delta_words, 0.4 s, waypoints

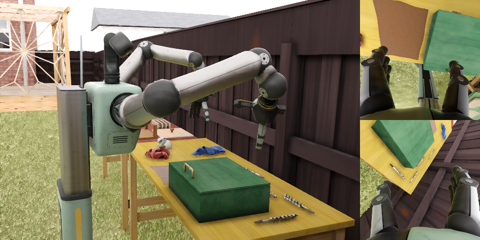R 270 220 1108, 6 64 76, 14 -76 63, 126, tips 0 -75 145, 23 74 147, 0 74 147, -23 74 147. L 109 297 1719, 0 100 0, 41 0 -91, 126, tips 0 76 145, 23 -74 147, 0 -74 147, -23 -74 147. Base. Camera 634, 0 18 98, 100 -1 0

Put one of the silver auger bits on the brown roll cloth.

R right 25 down 106 away 93 tipaway 11 ccw 7 tipleft 8 L away 1 tipaway 0
